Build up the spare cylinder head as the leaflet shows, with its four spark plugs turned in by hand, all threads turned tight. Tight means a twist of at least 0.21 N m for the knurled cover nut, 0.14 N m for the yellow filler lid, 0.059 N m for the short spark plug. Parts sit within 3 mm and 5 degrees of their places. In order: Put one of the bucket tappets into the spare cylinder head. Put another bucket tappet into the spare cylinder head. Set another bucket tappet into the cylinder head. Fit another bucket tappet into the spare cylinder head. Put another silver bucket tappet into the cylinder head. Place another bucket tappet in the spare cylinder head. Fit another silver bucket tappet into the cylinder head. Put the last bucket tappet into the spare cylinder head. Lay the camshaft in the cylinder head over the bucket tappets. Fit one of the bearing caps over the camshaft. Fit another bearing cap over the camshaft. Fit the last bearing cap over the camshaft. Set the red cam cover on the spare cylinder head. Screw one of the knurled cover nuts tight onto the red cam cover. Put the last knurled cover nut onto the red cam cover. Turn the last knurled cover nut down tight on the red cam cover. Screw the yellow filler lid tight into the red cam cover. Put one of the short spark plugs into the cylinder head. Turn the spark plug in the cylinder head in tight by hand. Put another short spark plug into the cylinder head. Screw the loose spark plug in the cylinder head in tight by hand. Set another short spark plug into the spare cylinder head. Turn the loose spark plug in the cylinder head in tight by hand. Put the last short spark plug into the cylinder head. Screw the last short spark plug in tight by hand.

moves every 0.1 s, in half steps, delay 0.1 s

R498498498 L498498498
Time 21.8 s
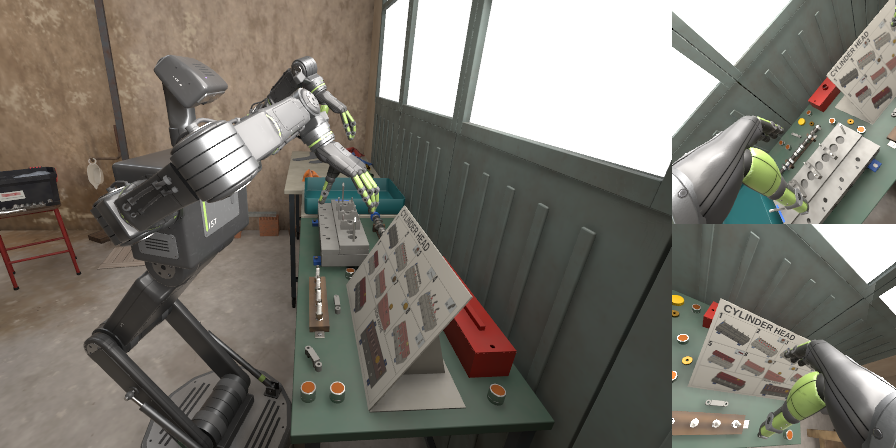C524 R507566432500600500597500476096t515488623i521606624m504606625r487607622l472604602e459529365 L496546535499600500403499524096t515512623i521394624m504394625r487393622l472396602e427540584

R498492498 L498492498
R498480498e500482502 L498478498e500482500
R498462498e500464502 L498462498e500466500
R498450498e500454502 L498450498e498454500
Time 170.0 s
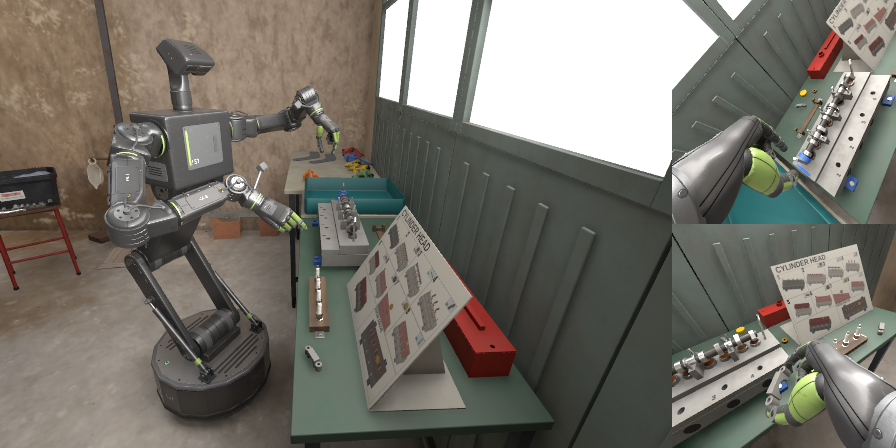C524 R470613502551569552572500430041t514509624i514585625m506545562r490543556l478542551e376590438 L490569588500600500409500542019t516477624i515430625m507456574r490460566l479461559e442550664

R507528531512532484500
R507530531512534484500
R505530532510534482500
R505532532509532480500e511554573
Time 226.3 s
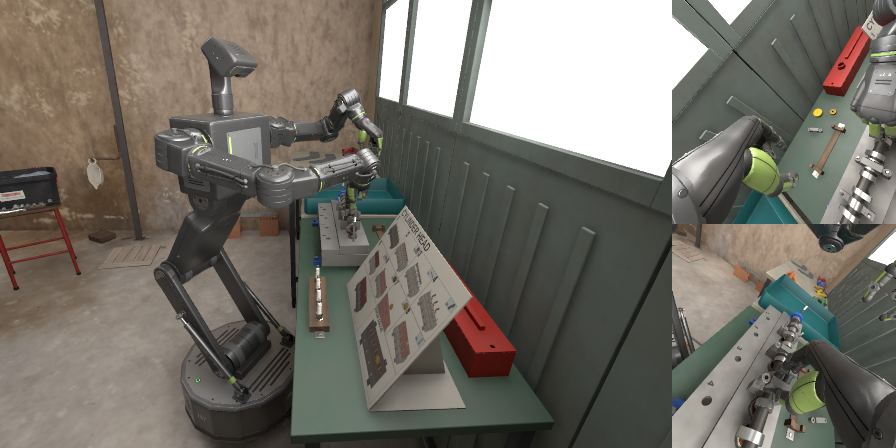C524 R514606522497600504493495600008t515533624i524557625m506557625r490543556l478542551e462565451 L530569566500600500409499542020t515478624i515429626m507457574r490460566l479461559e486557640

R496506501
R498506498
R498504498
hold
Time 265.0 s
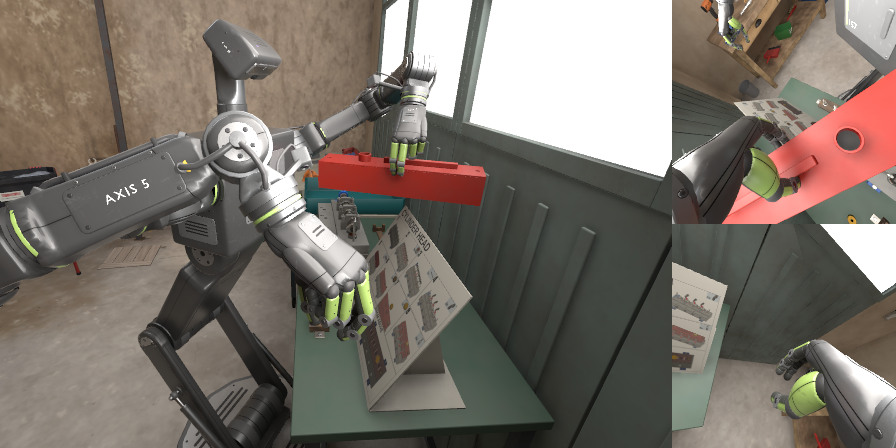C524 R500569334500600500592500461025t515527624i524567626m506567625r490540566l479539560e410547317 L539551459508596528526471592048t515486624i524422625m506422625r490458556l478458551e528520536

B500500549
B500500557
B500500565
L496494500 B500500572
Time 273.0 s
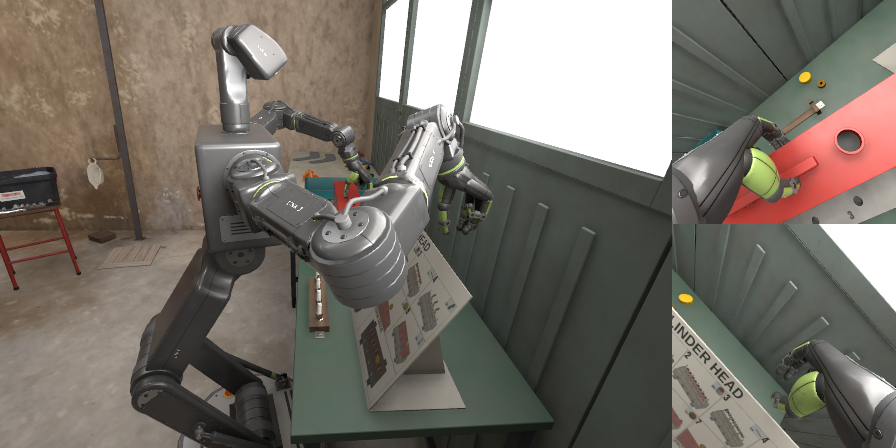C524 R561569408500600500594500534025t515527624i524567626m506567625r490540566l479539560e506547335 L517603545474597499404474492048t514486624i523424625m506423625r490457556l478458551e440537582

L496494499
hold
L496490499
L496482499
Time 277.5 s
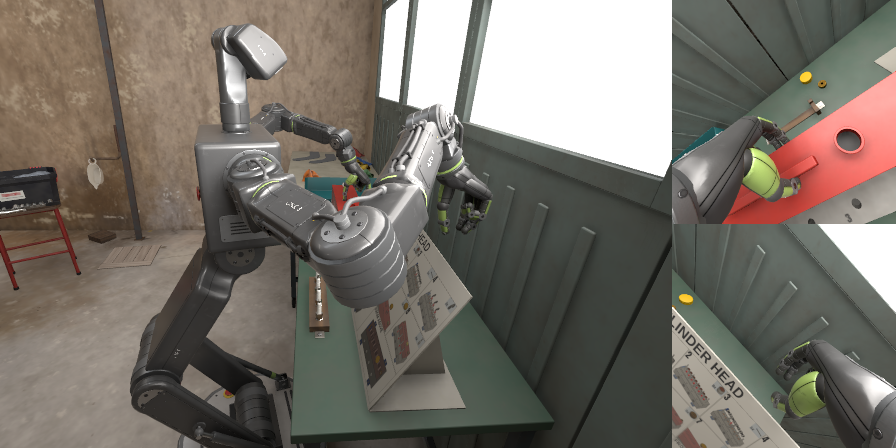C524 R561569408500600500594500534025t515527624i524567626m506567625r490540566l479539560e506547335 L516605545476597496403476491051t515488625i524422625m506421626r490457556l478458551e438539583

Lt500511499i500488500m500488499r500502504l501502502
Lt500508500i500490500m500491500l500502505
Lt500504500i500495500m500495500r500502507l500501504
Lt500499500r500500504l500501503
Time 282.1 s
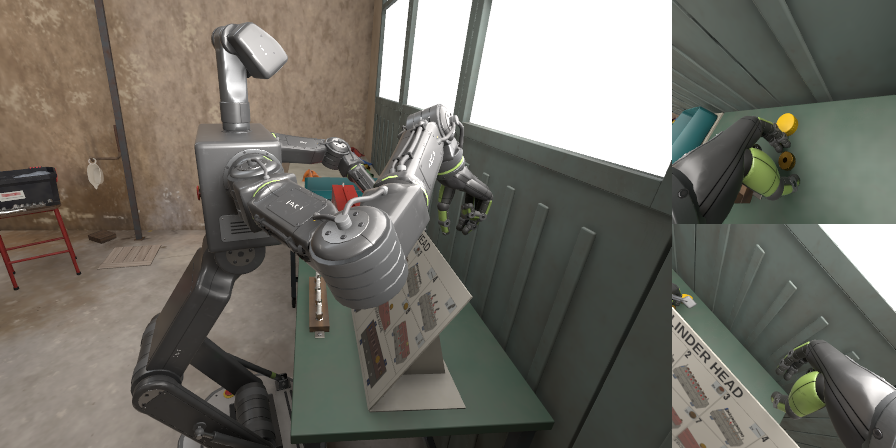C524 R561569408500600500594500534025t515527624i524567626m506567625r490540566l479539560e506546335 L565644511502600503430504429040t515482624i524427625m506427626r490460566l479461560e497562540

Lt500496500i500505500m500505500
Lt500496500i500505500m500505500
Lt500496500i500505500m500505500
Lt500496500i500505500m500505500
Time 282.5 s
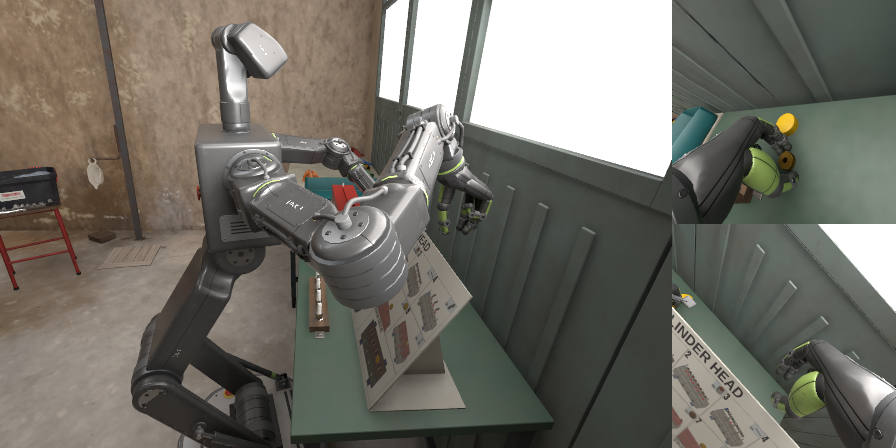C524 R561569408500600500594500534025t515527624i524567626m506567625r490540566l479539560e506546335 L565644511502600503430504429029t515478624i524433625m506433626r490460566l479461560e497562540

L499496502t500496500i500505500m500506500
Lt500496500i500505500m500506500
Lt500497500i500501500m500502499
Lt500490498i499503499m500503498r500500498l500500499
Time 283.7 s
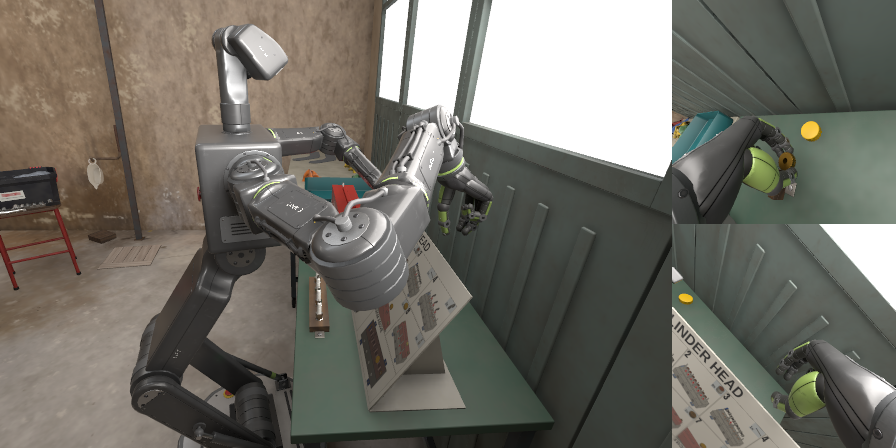C524 R561569408500600500594500534025t515527624i524567626m506567625r490540566l479539560e506547335 L560626518503600503430504429019t515473624i524440625m507438625r490460560l479460555e493551549

L458420556500500500500r500499497l500499498
L458420556
L456420559
L454424563t502482495r499499499l500499499e432462549
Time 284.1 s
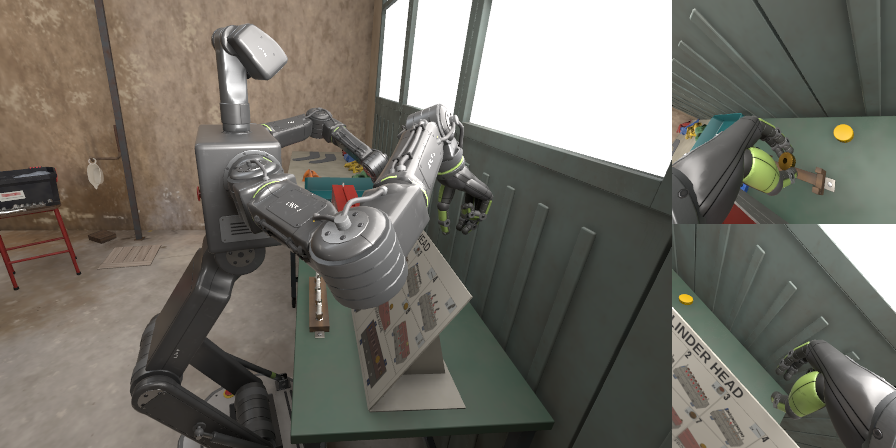C524 R561569408500600500594500534025t515527624i524567626m506567625r490540566l479539560e506547335 L551609530503600503430504429019t515473624i524440625m507438625r491459557l479459552e481540562

L450438568e426468547
L446454577e417482548
L441470583r500498499l500499499e410496548
L438482584e408506544
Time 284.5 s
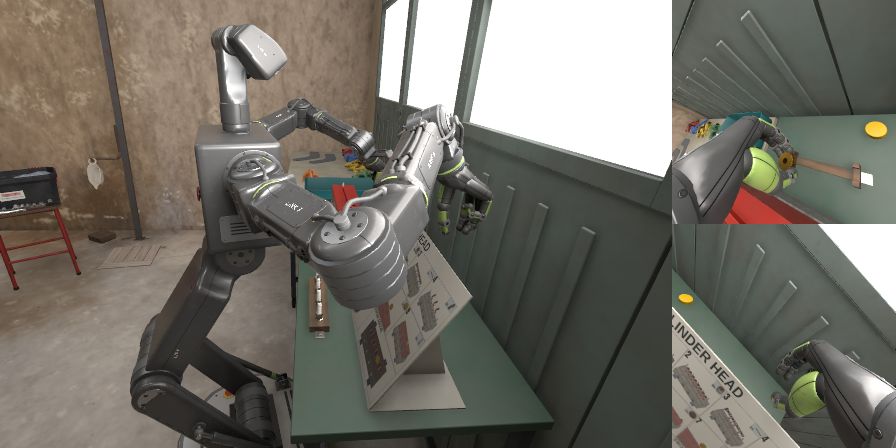C524 R561569408500600500594500534025t515527624i524567626m506567625r490540566l479539560e506547335 L540597545503600502430504429019t515473624i524440625m507438625r490459557l478458552e464533573

L437490585e404514539
L439492586e401522533
L437490588e402526525
L437486585e403524517
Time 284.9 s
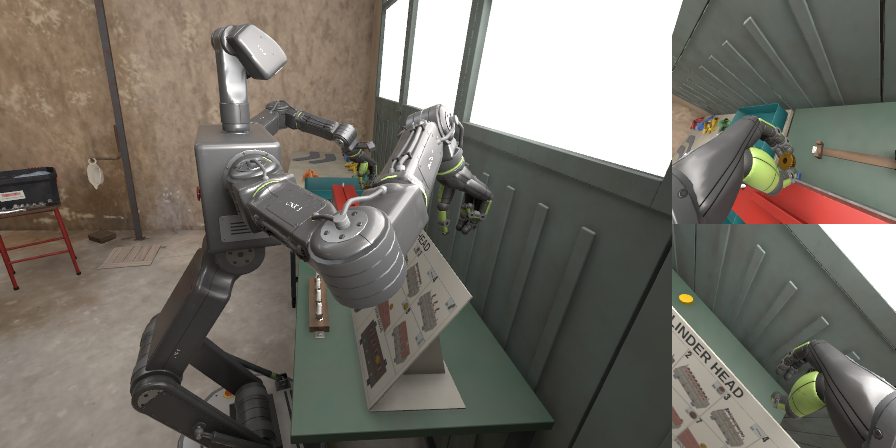C524 R561569408500600500594500534025t515527624i524567626m506567625r490540566l479539560e506547335 L526595564503600502430503429019t515473624i524440625m507438625r490457556l478458551e443536581

L438484584
L438482584
L439486582
L444496576
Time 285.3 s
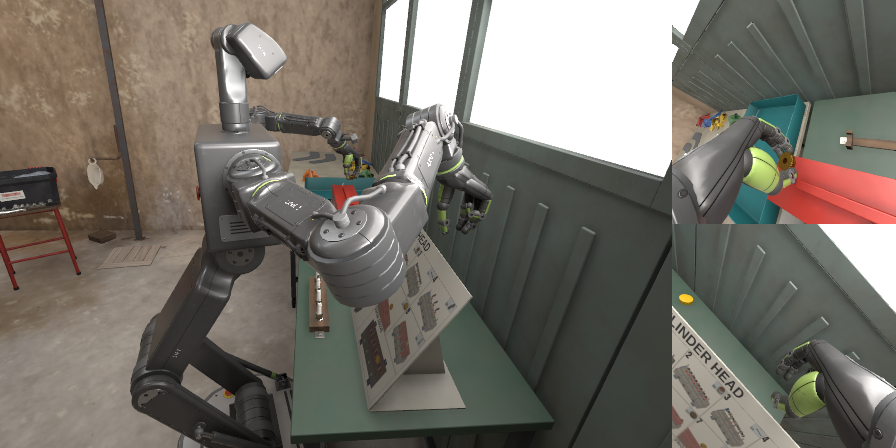C524 R561569408500600500594500534025t515527624i524567626m506567625r490540566l479539560e506546335 L513592582503600502430503429019t515473624i524440625m507438625r490457556l478458551e422543584

L463516550
L483532520t503482495
L495524504
Lt503484496i498507498m499509497
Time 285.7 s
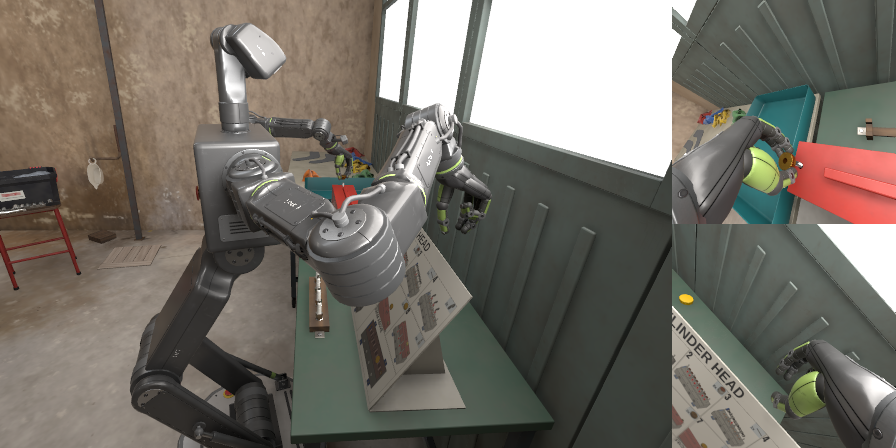C524 R561568408500600500594500534025t515527624i524567626m506567625r490540566l479539560e506546335 L507597592503600501430503429019t516473624i524440625m507438625r490457556l478458551e411548583

L500498497t502487497i498505499m499507498
hold
Li499506498
Lm500507497
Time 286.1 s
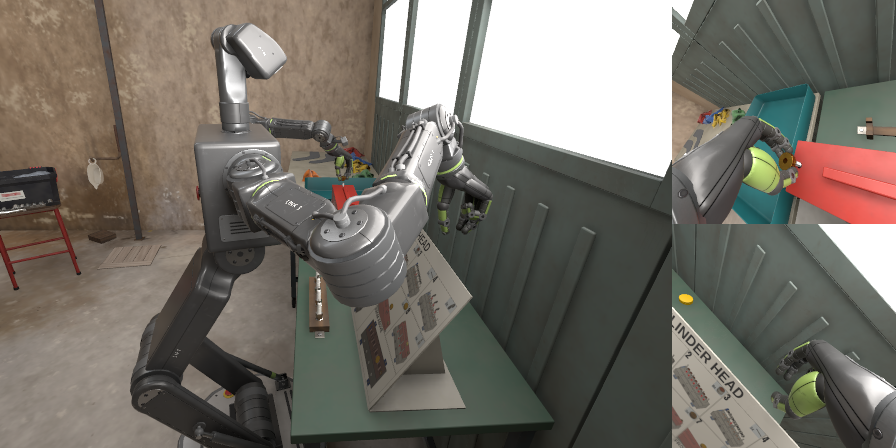C524 R561569408500600500594500534025t515527624i524567626m506567625r490540566l479539560e506546335 L507597591503600502430503429020t517473624i523439626m506438626r490457556l478458551e411548583

L500496497
hold
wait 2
L500498497
L501500496502500501500
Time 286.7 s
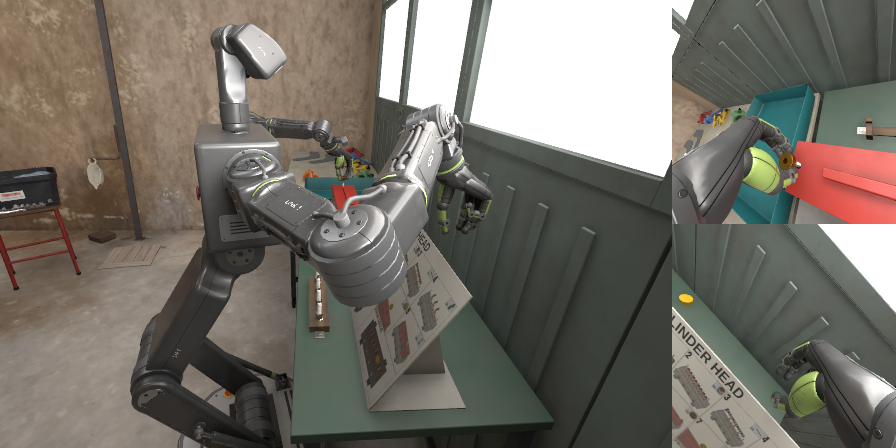C524 R561569408500600500594500534025t515527624i524567626m506567625r490540566l479539560e506546335 L507597591503600502430503429019t517473624i524439625m506438626r490457556l478458551e412548583

L502502497
L502502497502500501500
L501502498t500487497
L500504497
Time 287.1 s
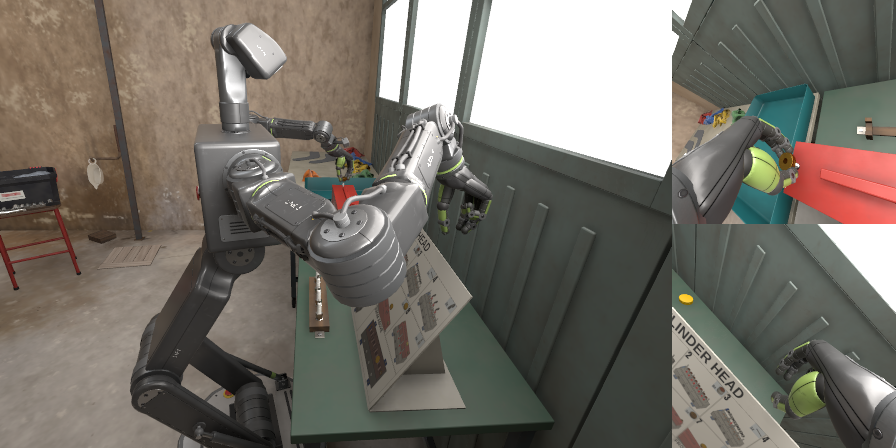C524 R561569408500600500594500534025t515527624i524567626m506567625r490540566l479539560e506546335 L508598591502600503430503429019t517473624i524439625m506438626r490457556l478458551e413548583

L498506499
L498506499
L498506499
L498506499
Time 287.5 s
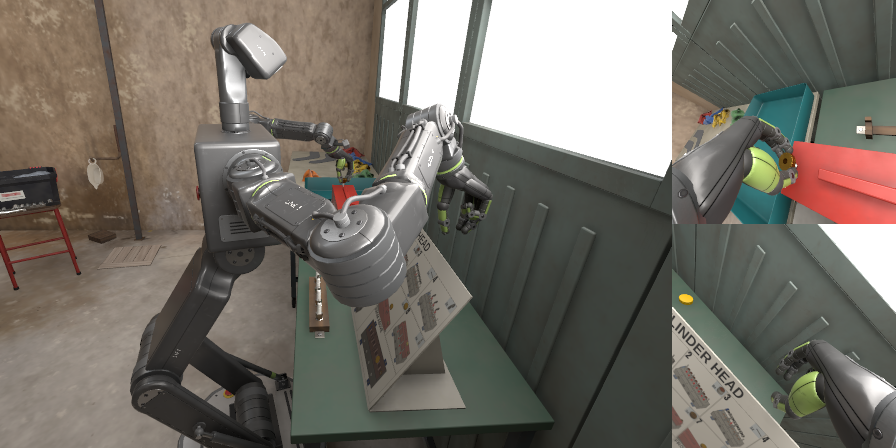C524 R561569408500600500594500534025t515527624i524567626m506567625r490540566l479539560e506546335 L508599591502600503430503429019t516473624i524439625m506438626r490457556l478458551e413548583

L497506498
L498506499t501486496
L498506499i499505499
L498506499
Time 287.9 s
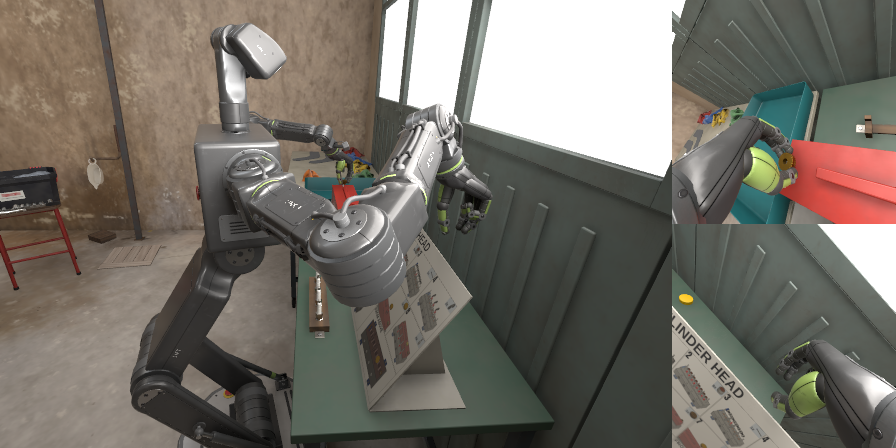C524 R561569408500600500594500534025t515527624i524567626m506567625r490540566l479539560e506546335 L508601591502600503430503429019t516473624i524440625m506438626r490457556l478458551e413548583

Lt500487497
L498496499t501484496i499506498m499509496
Lt501485496
L498498499
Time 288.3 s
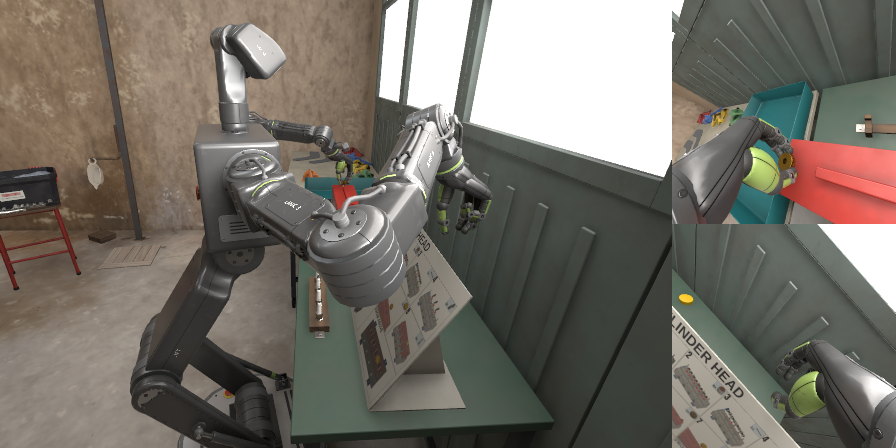C524 R561568408500600500594500534025t515527624i524567626m506567625r490540566l479539560e506546335 L508602591502600503430503429019t516473624i524440625m506438626r490457556l478458551e413548583

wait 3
L502496501t500491498i500503499m500505498
L504492505t500499500i500501500m500501500
L508492509499500502500t500502500i500498500m500498500
L510494513496500502500t500503499i500495500m500495500
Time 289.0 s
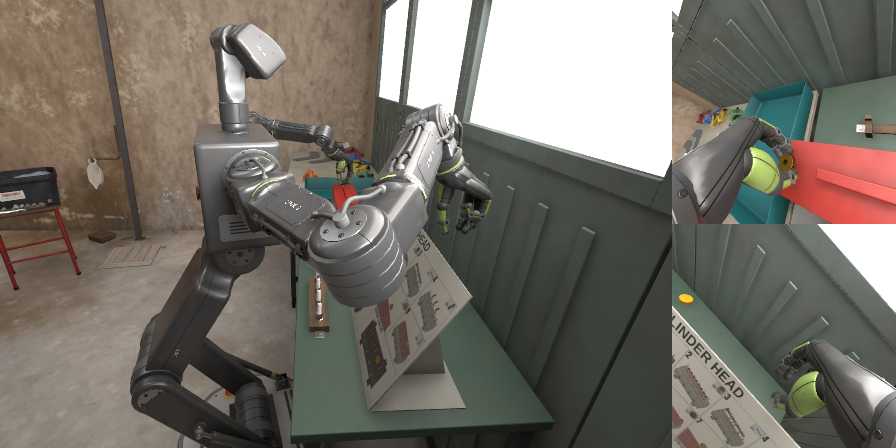C524 R561568408500600500594500534025t515527624i524567626m506567625r490540566l479539560e506546335 L508601591501600502430503429021t516476625i524441625m505439625r490457556l478458551e414548583

L505498521t500505499i500487500m500488500r500501502l500501501
L497498525t500504499i500487500m500489500r500502504l500501502
L497496528500500500500r500501503l501502505
L503496527t497497499m501497500r500501506l501501503
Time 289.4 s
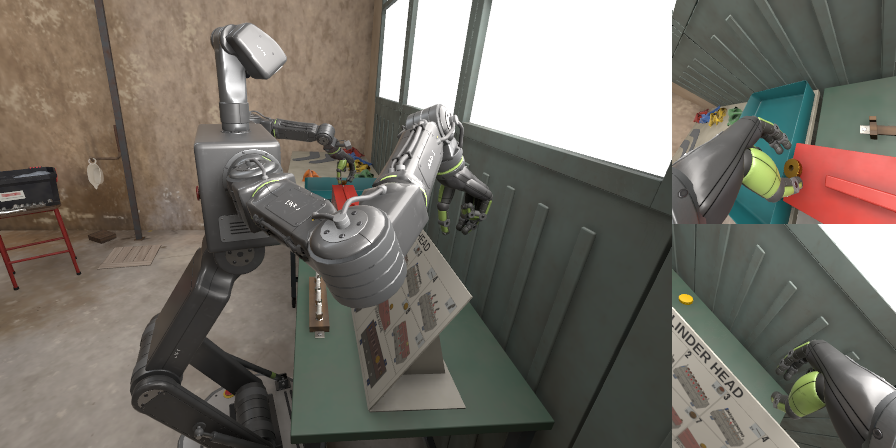C524 R561569408500600500594500534025t515527624i524567626m506567625r490540566l479539560e506546335 L509601595500600501429500429045t517488624i524428625m505428625r490459558l478459552e415548583

L513498522t497493499r500501505l501502505
L522498514t498490500r500500504
L528496503t501487500r500500502l500501504
L530496493t505486500r500500502l500500502
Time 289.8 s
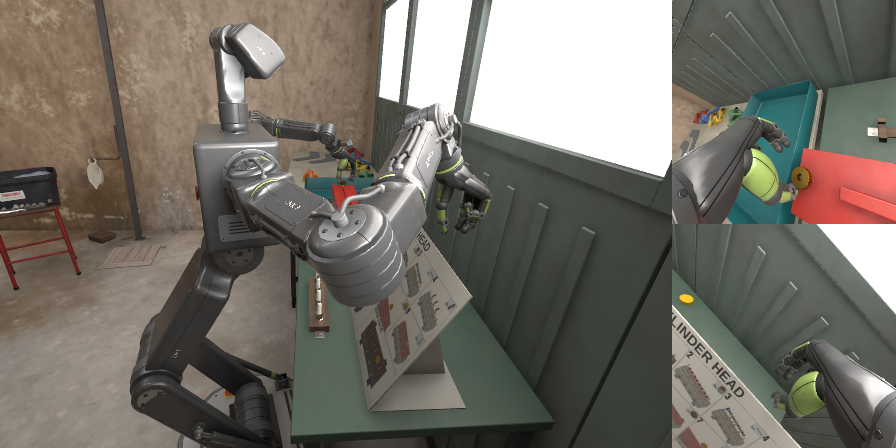C524 R561568408500600500594500534025t515527624i524567626m506567625r490540566l479539560e506546335 L511602599500600500429500429050t508491623i524426625m506426625r490459564l479461558e417547584

L526496482t510486500
L520496473t514488501
L509496464t515495501r500500501
L496498465t514503502
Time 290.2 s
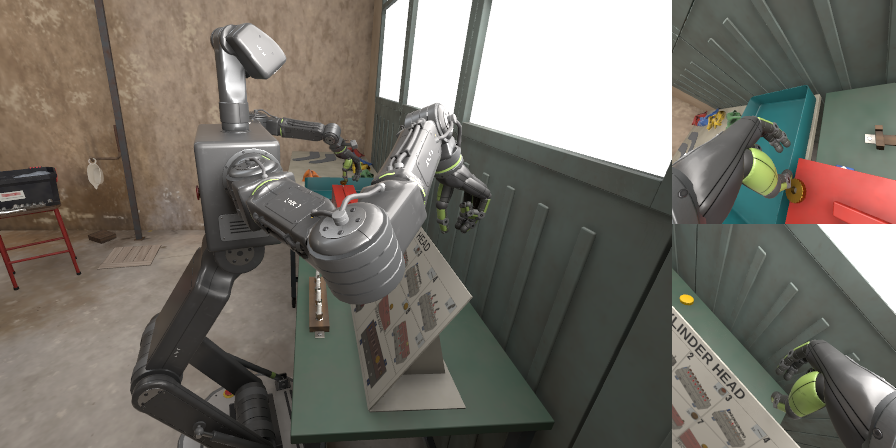C524 R561568409500600500594500534025t515527624i524567626m506567625r490540566l479539560e506546335 L516601597500600500429501430030t511471622i524426625m506426625r490459565l478461559e421546584

L482500474t509508502
L473498485t501507501
L472498497t496505500
L476498509t494503500
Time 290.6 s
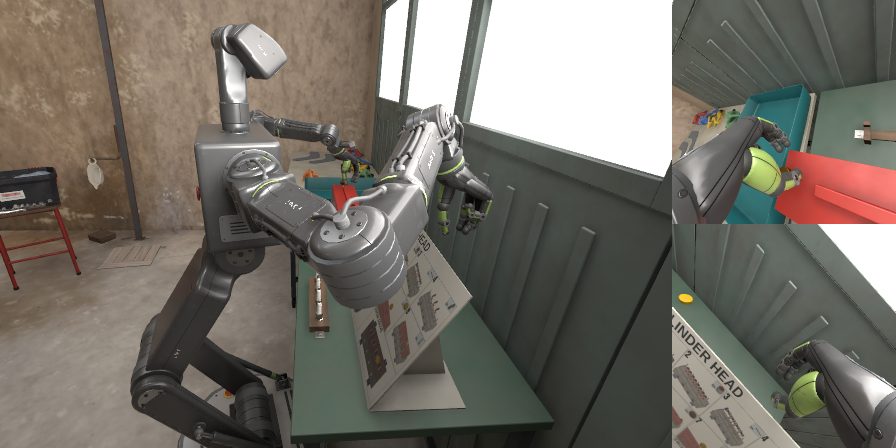C524 R561569408500600500594500534025t515527624i524567626m506567625r490540566l479539560e506546335 L513601592500600501429501429036t521477624i524426625m506426625r490459566l478461559e419547584

L483498517t494502500
L485498524t493500500
L494500528t492497500
L503500530
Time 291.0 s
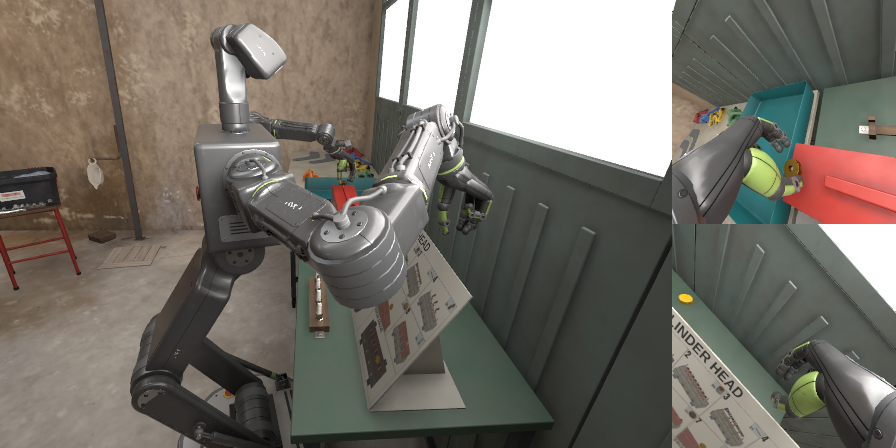C524 R561569408500600500594500534025t515527624i524567626m506567625r490540566l479539560e506546335 L509601594500600500429500429046t518487625i524426625m506426625r490459566l478461559e415548583

L515498523t495491499
L524498515t499489499
L528496503t502489499
L529496491t506490499
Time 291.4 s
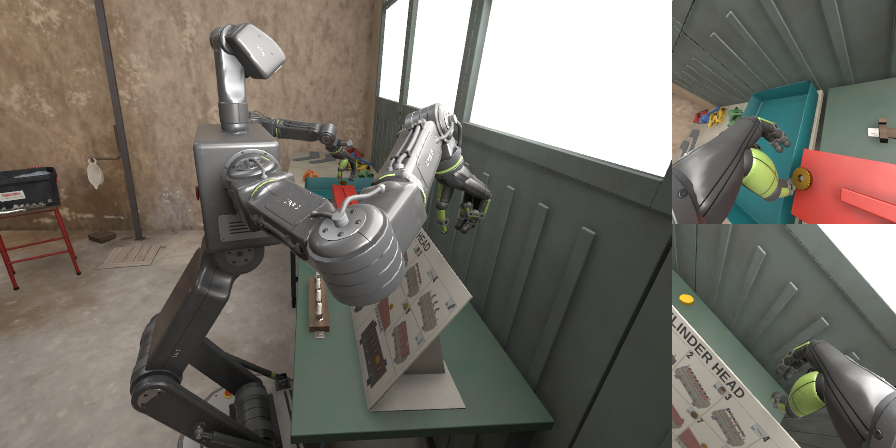C524 R561568409500600500594500534025t515527624i524567626m506567625r490540566l479539560e506546335 L511602599500600500429500429042t507483624i524426625m506426625r490459566l478461559e417547584

L523496479t508493500
L516496472t510497500e517488500
L503498470t510503501
L493498470t508507502
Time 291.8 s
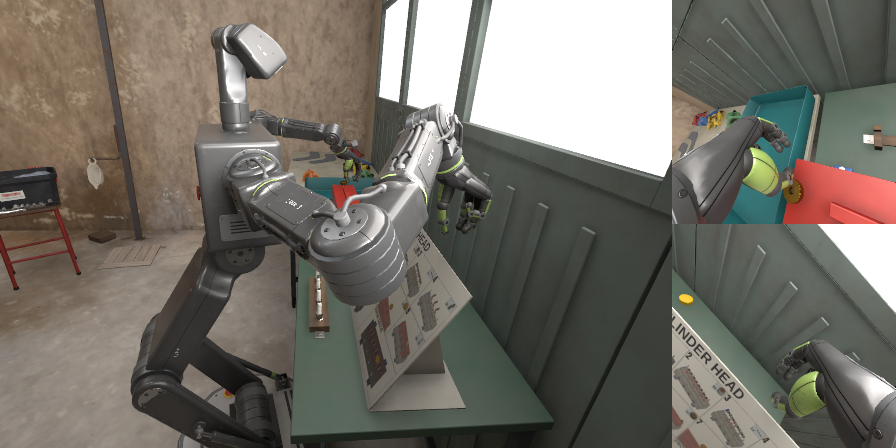C524 R561568409500600500594500534025t515527624i524567626m506567625r490540566l479539560e506546335 L516601596500600500429500429030t513471622i524426625m506426625r490459566l478461559e421546584

L481498479t504508502
L477498488t501509502
L477498498t499506501
L475498507t497505500
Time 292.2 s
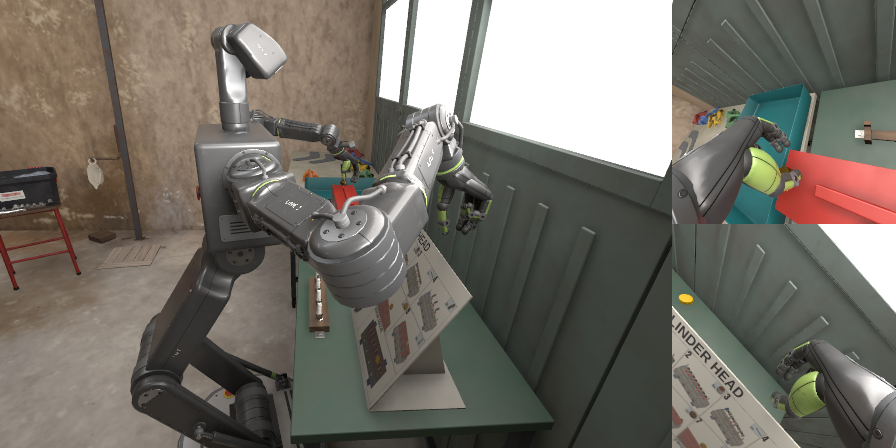C524 R561569408500600500594500534025t515527624i524567626m506567625r490540566l479539560e506546335 L512601592500600501429501429038t521479625i524426625m506426625r490459566l478461559e419546584

L479498515t495503500
L486498522t495501500
L495498526t494498499
L505498526t494495499
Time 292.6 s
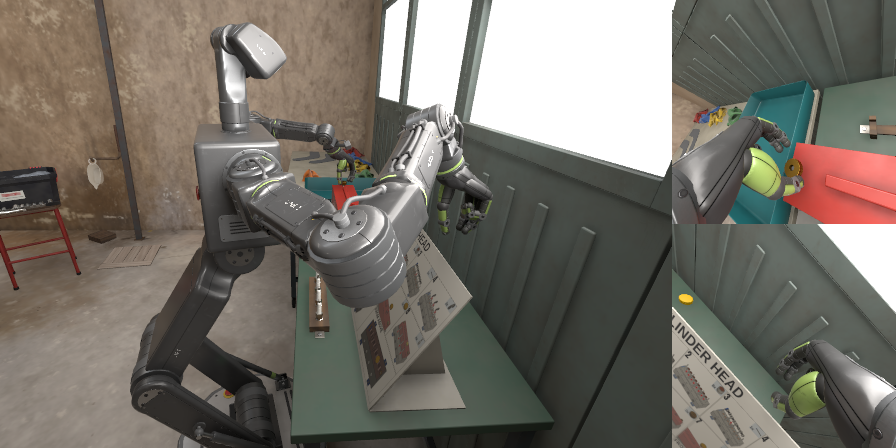C524 R561569408500600500594500534025t515527624i524567626m506567625r490540566l479539560e506546335 L509601595500600500429500429047t519488625i524426625m506426625r490459566l478461559e415548583

L516498522t495492499
L524498515t498489499
L528498503t501487499
L529498491t505487499
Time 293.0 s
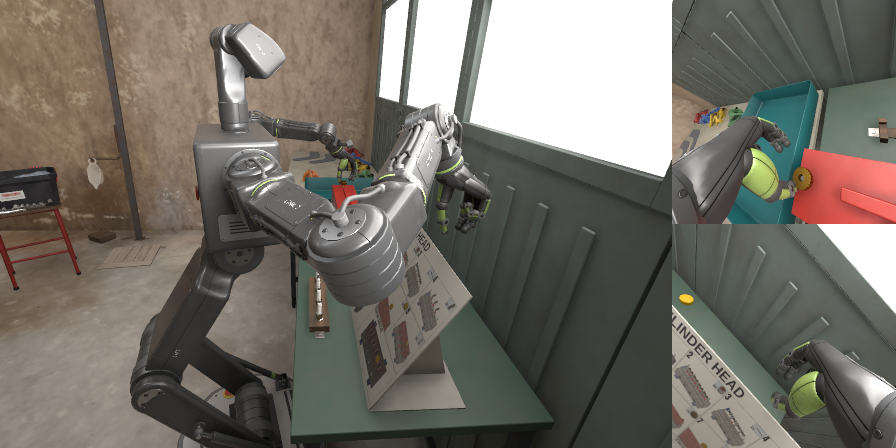C524 R561568408500600500594500534025t515527624i524567626m506567625r490540566l479539560e506546335 L511602599500600500430500429047t509488624i524426625m506426625r490459566l478461559e417547584

L525498479t508490500
L517498470t511495501
L504498468t510501501
L493498470t508506502
